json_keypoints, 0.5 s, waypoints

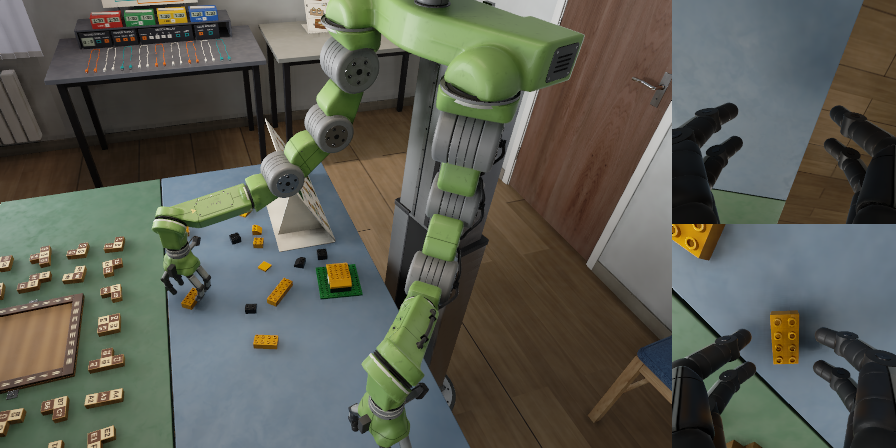R 555 -273 50, 0 0 -100, -65 76 0, 59, tips 19 -38 146, 18 37 146, -18 38 146, -18 -38 146. L 402 418 196, 0 0 -100, 4 100 0, 86, tips 18 51 146, 18 -51 146, -18 -51 146, -18 51 146. Base. Camera 699 703 1074, -42 -64 -65, -85 53 2
{"right": {"points": [555.0, -272.8, 169.9, 580.4, -302.9, 49.8, 529.2, -242.3, 50.0], "thumb": [18.7, -37.9, 146.3], "index": [18.4, 37.4, 146.3], "middle": [-18.4, 37.8, 146.4], "ring": [-18.4, -37.7, 146.4]}, "left": {"points": [401.6, 418.7, 315.7, 404.4, 471.3, 195.5, 399.8, 365.1, 195.9], "thumb": [18.3, 50.8, 146.3], "index": [18.4, -51.5, 146.5], "middle": [-18.4, -50.6, 146.4], "ring": [-18.4, 50.5, 146.4]}, "base": [0.0, 0.0, 0.000]}

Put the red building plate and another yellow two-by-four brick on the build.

{"right": {"points": [554.3, -270.7, 139.3, 570.6, -290.2, 19.2, 537.2, -250.6, 19.4], "thumb": [18.7, -21.4, 144.4], "index": [18.4, 18.3, 143.9], "middle": [-18.4, 18.8, 144.0], "ring": [-18.4, -18.6, 144.0]}, "left": {"points": [401.4, 418.4, 315.8, 404.8, 471.0, 195.7, 399.2, 365.3, 195.9], "thumb": [18.3, 50.6, 146.3], "index": [18.4, -51.1, 146.5], "middle": [-18.4, -50.3, 145.9], "ring": [-18.4, 50.3, 145.9]}, "base": [-0.2, 0.0, 0.000]}
